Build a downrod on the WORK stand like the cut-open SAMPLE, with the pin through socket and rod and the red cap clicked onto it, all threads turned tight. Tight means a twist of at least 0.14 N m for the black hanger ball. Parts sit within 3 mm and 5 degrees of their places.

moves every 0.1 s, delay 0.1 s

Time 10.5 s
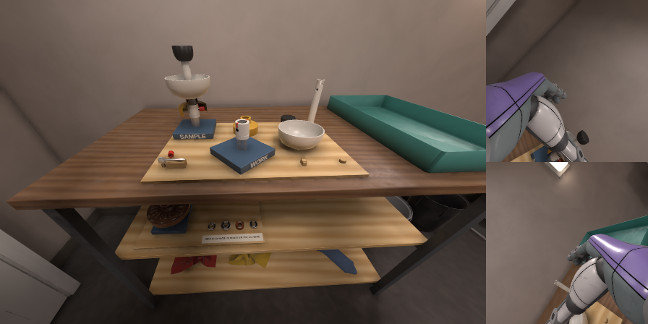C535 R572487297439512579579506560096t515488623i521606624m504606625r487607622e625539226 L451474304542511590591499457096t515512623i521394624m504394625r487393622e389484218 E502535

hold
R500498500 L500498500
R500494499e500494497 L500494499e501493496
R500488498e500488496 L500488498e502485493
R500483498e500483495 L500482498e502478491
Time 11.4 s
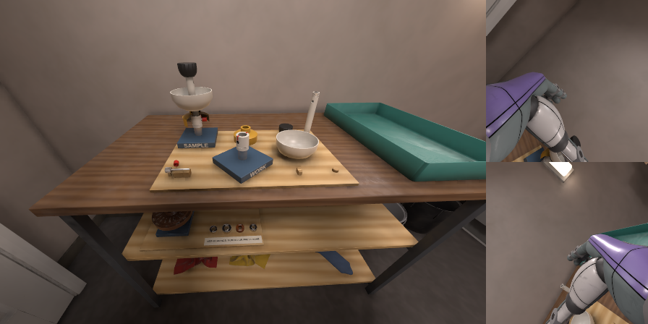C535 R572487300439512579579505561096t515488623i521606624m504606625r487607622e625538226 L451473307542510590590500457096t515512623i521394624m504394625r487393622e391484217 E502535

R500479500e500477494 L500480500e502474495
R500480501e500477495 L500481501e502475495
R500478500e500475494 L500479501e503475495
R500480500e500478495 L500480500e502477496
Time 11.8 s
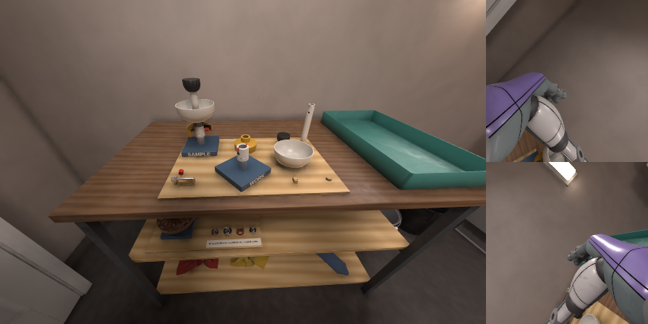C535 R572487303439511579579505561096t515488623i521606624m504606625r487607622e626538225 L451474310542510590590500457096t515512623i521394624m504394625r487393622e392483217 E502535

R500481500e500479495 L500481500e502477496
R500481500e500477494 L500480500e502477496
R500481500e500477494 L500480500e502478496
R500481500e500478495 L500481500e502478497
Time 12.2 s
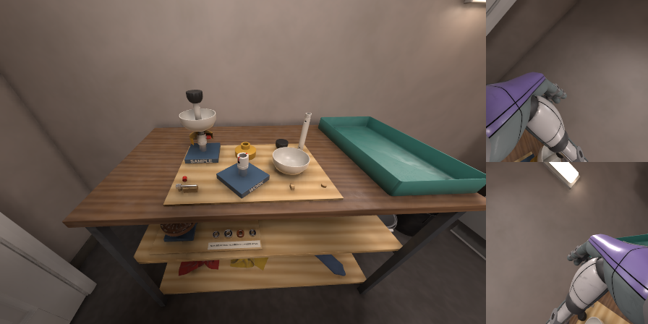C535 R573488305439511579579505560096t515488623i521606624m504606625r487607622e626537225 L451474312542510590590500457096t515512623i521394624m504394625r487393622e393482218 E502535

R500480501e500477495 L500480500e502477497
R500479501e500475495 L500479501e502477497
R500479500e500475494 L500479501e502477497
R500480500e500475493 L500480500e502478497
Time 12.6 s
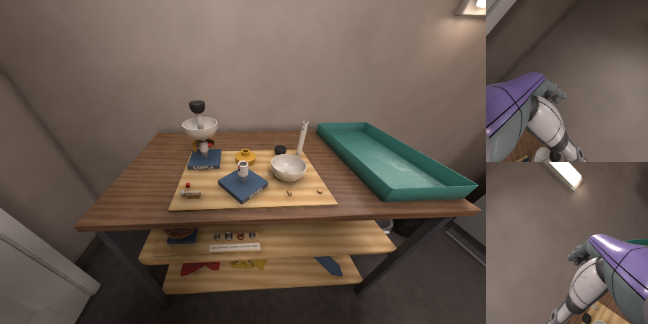C535 R573488308439511579579505560096t515488623i521606624m504606625r487607622e626535225 L451474315542510590590500457096t515512623i521394624m504394625r487393622e394481219 E502535

R500479501e500474494 L500479500e502478496
R500479500e500475495 L500479500e502478497
R500480500e500477495 L500481501e502478497
R501481501499500500500e500476495 L500481501e502478497
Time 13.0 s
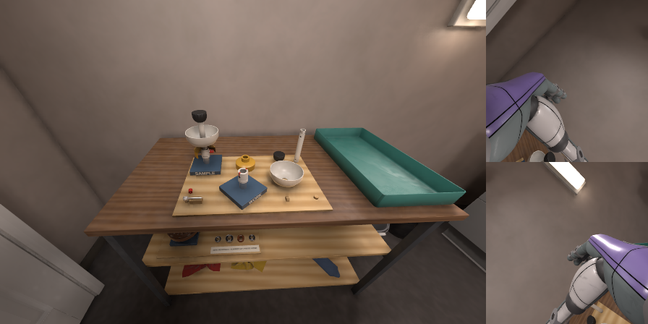C535 R573487310439511579579505561096t515488623i521606624m504606625r487607622e626534224 L451474317542510590590500457096t515512623i521394624m504394625r487393622e395480220 E502535

R501483501e500479497 L500482501499500500500e502478498
R500486501e500486500 L499486501e501479499
R500493501e500492501 L500493501e501486499
R500497501e500496500 L500498501
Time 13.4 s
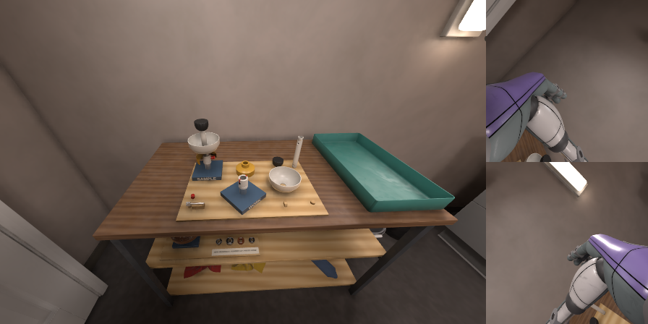C535 R573489312439512579579506561096t515488623i521606624m504606625r487607622e626534225 L451476319542511590590499457096t515512623i521394624m504394625r487393622e396479221 E502535

hold
hold
hold
B501500502
B506497512
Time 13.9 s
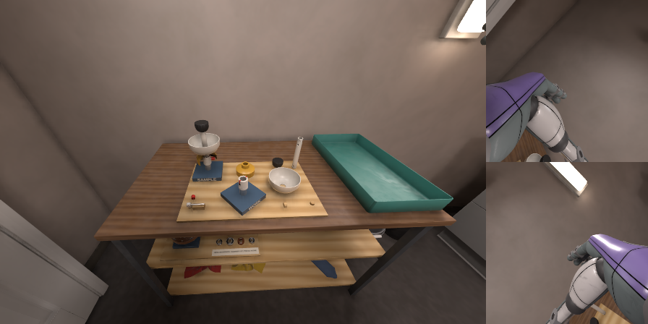C535 R573490312439512579579506560096t515488623i521606624m504606625r487607622e626533225 L451476319542511590590499457096t515512623i521394624m504394625r487393622e396478221 E502535

B515492529
R501501502 B524487547
B531485558
B532485560
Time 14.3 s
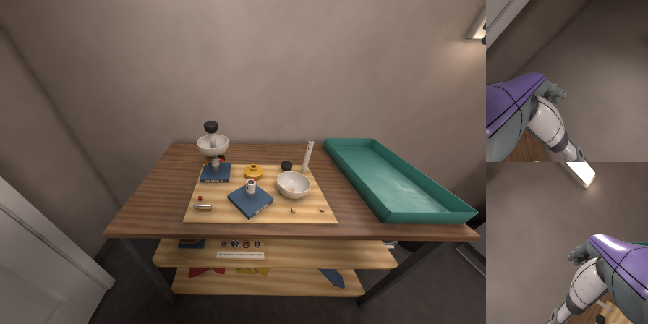C535 R573489312439512579580506560096t515488623i521606624m504606625r487607622e626533226 L451476319542510590590499457096t515512623i521394624m504394625r487393622e396479221 E502535

B529486554
B522489543
B512494524
hold
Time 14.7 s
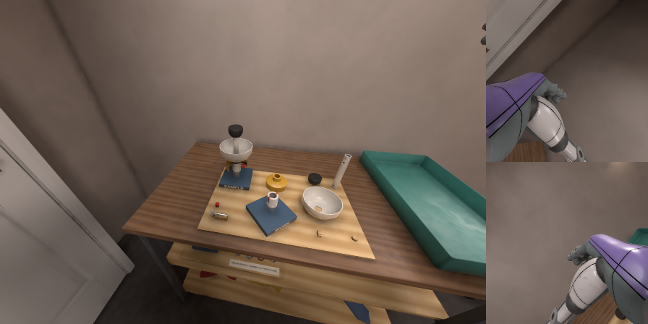C535 R573490312439512579579506560096t515488623i521606624m504606625r487607622e626533224 L451476319543511590590499457096t515512623i521394624m504394625r487393622e396478220 E502535

hold
hold
hold
hold
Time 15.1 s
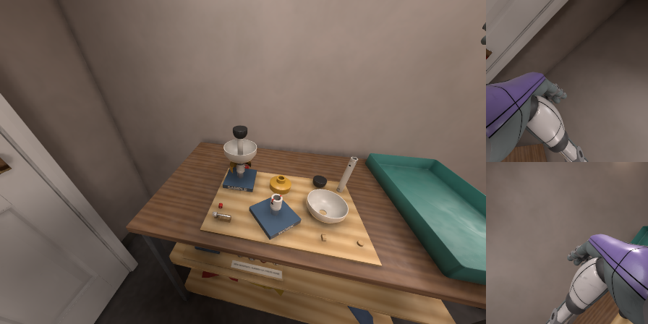C535 R573490312439512579579506560096t515488623i521606624m504606625r487607622e626533225 L451476319542511590590499457096t515512623i521394624m504394625r487393622e396478221 E502535

hold
hold
E498501
E481509
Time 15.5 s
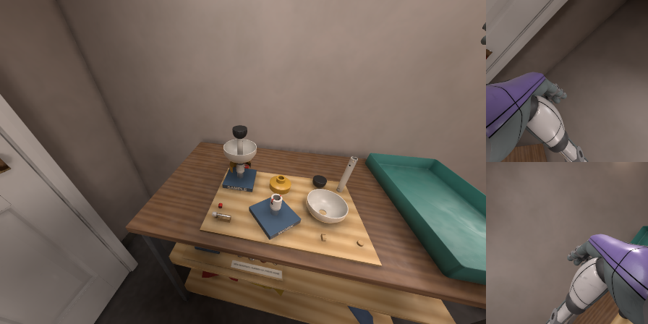C535 R573490312439512579579506560096t515488623i521606624m504606625r487607622e626533225 L451476319542511590590499457096t515512623i521394624m504394625r487393622e396478221 E502535

E453522
E424535
E409542
E418538
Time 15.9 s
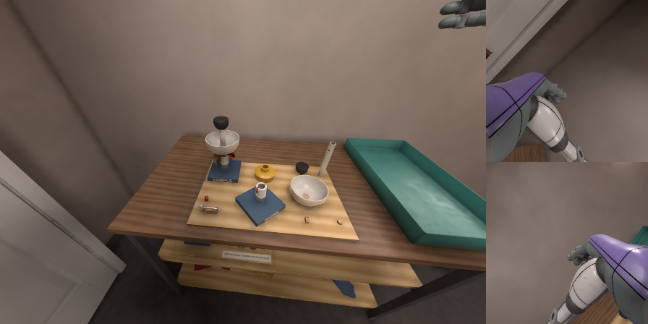C539 R559488323428512568569506572096t515488623i521606624m504606625r487607622e625532245 L438475311528511595596499472096t515512623i521394624m504394625r487393622e399477206 E493539

E444526
hold
hold
hold
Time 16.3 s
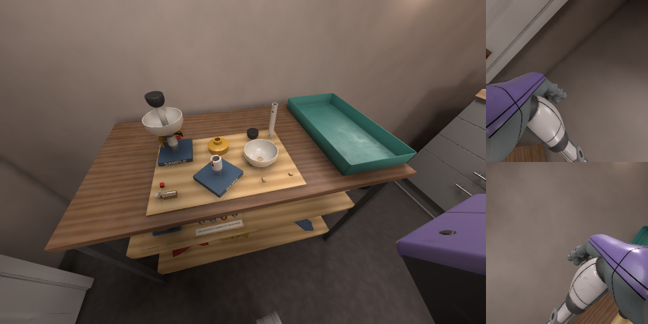C547 R531486337412512546547506588096t515488623i521606624m504606625r487607622e616529281 L418472292501511599600499500096t515512623i521394624m504394625r487393622e409474180 E477547

hold
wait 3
Li499500500m500507500r500502500
Li497500500m500533494r500520501
Li495500500m501556473r501552487
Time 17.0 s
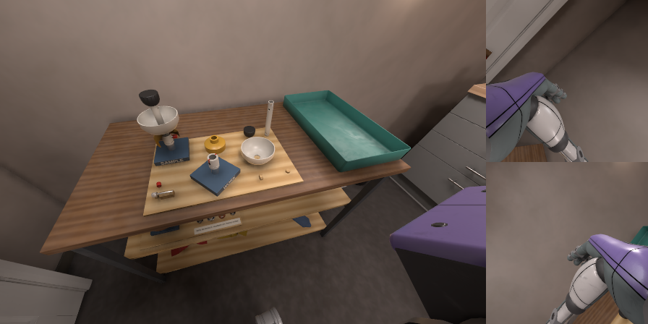C547 R530486338411512545545506589096t515488623i521606624m504606625r487607622e615529282 L417472291499511599600499501096t515512623i521394624m504395625r487393622e410474179 E476547

Li495500500m502552456r502563458
Lm502530460r502544447
Lm501509477r502516459
Lm501503491r501502485
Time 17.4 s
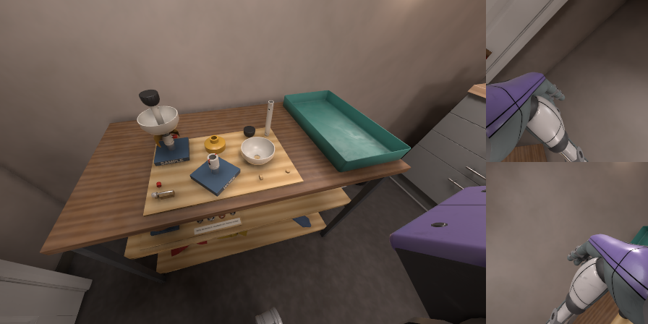C547 R530486338411512545545506589096t515488623i521606624m504606625r487607622e615529282 L417472291499511599600499501072t515512623i516395624m506455586r489459585e410474179 E476547

Lm500500494r500500494
Lr500500497
hold
hold
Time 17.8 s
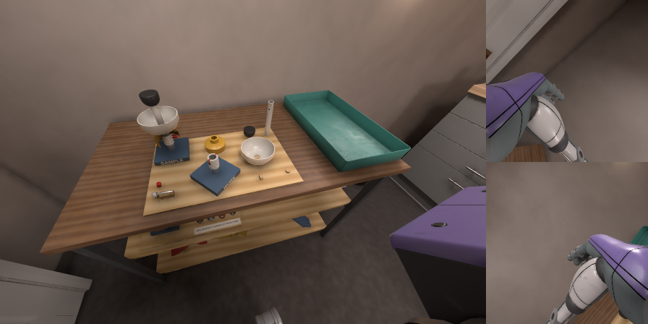C547 R530485338411512545545506589096t515488623i521606624m504606625r487607622e615529282 L417472291499511599600499501072t515512623i515395624m506456575r490460567e410474179 E476547

Ri499500500m500496500
Ri497500500m500476497r500484501
Ri496500500m501449480r500456492
Ri495500500m502444456r502437465
Rm502464456r503451448
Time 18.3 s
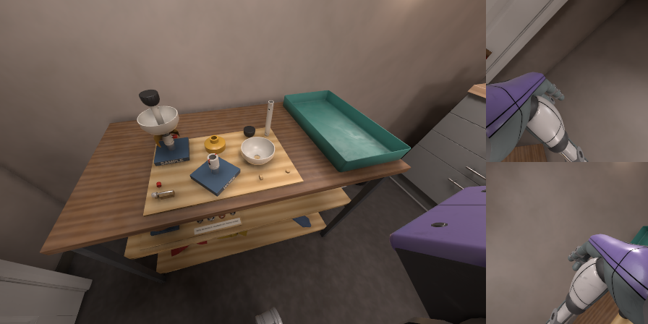C547 R530485338411512545545506589090t515488623i519606624m504581621r487588622e615529282 L417472291499511599600499501072t515512623i515395624m506456574r490460566e410474179 E476547

Rm501486472r503477456
Rr501496478
Rm500499495r500499493
Rr500500496
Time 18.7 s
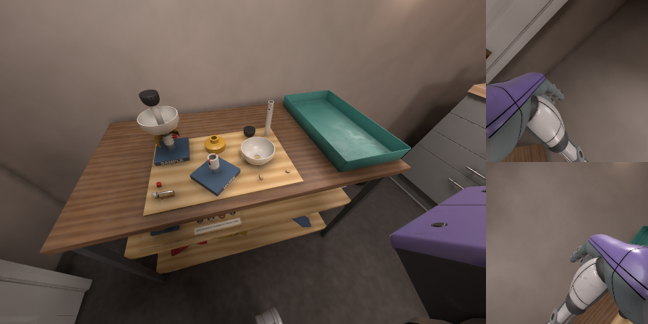C547 R530485338411512545545506589072t515488623i515605624m506543579r490540570e615529282 L417472291499511599600499501072t515512623i515395624m506456574r490460566e410474179 E476547

Rr500501497
hold
hold
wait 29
Re498503505
